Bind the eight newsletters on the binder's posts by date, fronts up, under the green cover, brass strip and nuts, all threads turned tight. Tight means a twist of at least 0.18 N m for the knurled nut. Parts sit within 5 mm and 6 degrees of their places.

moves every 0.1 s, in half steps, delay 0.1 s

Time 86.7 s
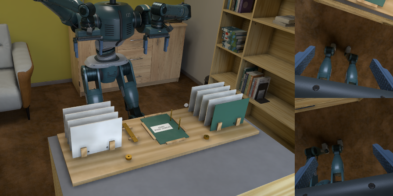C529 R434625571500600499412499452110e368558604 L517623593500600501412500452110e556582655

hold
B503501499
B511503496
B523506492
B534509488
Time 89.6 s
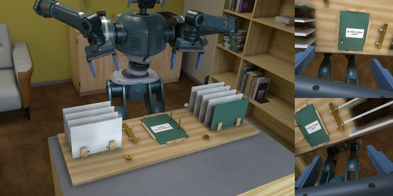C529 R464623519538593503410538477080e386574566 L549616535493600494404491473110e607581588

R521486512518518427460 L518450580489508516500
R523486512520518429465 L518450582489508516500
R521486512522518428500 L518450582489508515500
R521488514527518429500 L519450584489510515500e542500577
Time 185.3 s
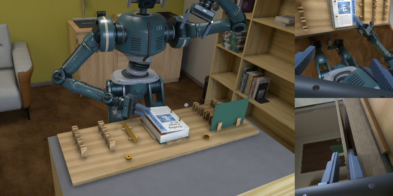C529 R513678531592507462491599495019e396663585 L558591576465591477408462491110e627585624

R483494507
R468498515
R461502518
R460504516
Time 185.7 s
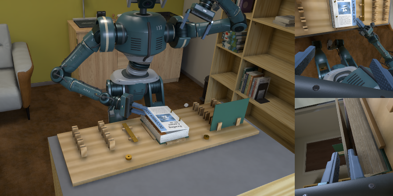C529 R507678534593505462493600497019e391661590 L558591576465591477408462491110e627585624

R456496517
R459484518
R491466516498500500500
R531450510494496501518
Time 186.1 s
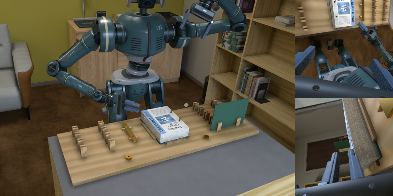C529 R500674537593505462493600496019e386655595 L558591576465591477408462491110e627585624

R562444504487490505500
R576444501477482507500
R573450498473478507500
R562458496471478508500
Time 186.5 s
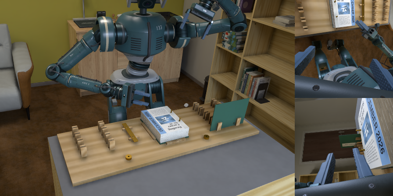C529 R515662538596504473490598480037e391654576 L558591576465591477408462491110e627585624

R558462493471478508500
R557464489469476508500
R556464485469476508500
R558462482471478508500
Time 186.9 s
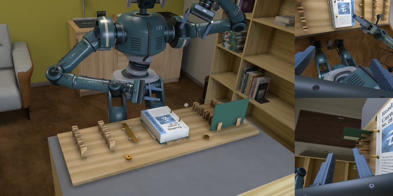C529 R528655535599505489490590457037e399645554 L558591576465591477408462491110e627585624

R560462482471476506500
R561464480471476506500
R563466477469478506500
R562466475469478508500e568436442
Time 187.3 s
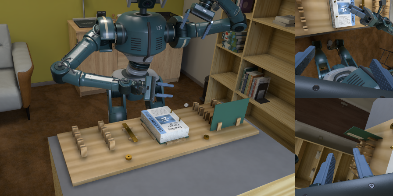C529 R541647530599509504496577436037e413631537 L558591576465591477408462491110e627585624

R562468475469478508500e570440451
R563472477469480506500e574446461
R562478482471480506500e573452469
R560482484471480508500e575452475
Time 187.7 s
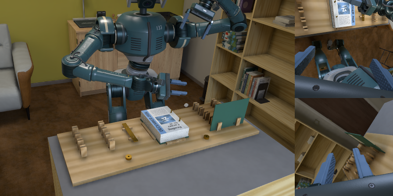C529 R555641525597517518504560420037e429620528 L558591576465591477408462491110e627585624

R558486486469480510500e572456482
R559490488469480510500e575458487
R556498493469480510500
R554504495469480510500
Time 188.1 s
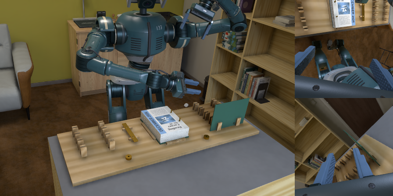C529 R568639522591530527514540410037e446611525 L558591576465591477408462491110e627585624

R551510498469482510500
R549514498470482512500
R545518501470482512500
R543524502470482512500
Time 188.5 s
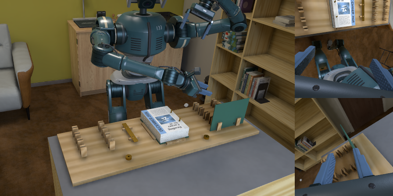C529 R579642522584545532525520405037e462605526 L558591576465591477408462491110e627585624

R541528502472482514500
R544534505472480514500
R549544511472482514500
R551554512475484515500
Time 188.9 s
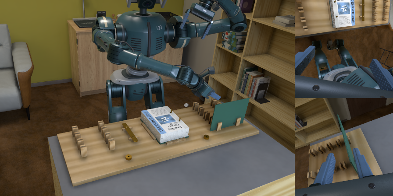C529 R589649523573560532538503408037e479605532 L558591576465591477408462491110e627585624

R546556515482490512500
R540552516491496506500
R531540512496500503500
R522530510
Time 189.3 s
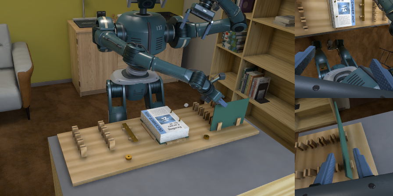C529 R597660526568567530543498410037e493610541 L558591576465591477408462491110e627585624

R511516506
hold
hold
R498506500500500500485
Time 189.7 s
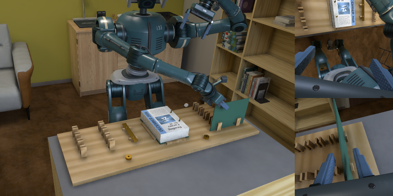C529 R599662527568567530543498410037e495612542 L558591576465591477408462491110e627585624

R498512502498500498500
hold
R500502500500500500500
R500500500
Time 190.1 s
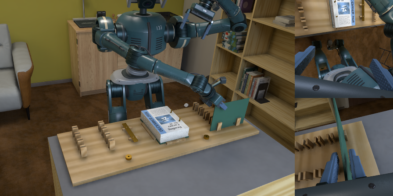C529 R599663527568567529543496410022e494612542 L558591576465591477408462491110e627585624

R500500500500500500479
hold
hold
hold
